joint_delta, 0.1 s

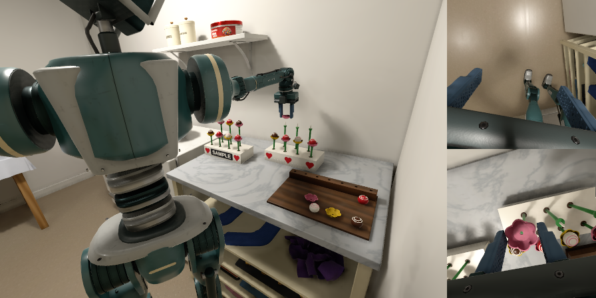R joints 81 32 81 53 -73 -90 -21, 362 -729 232, 5 -11 -99, -89 -46 1, 45. L joints 82 58 -74 97 -93 100 -142, 473 317 269, 0 0 -100, 0 -100 0, 110. Torso joints 489. Base. Camera -513 -33 508, 87 -32 -38, -38 -92 -8

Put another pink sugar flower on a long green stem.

R499498500505500499498498 B500500500
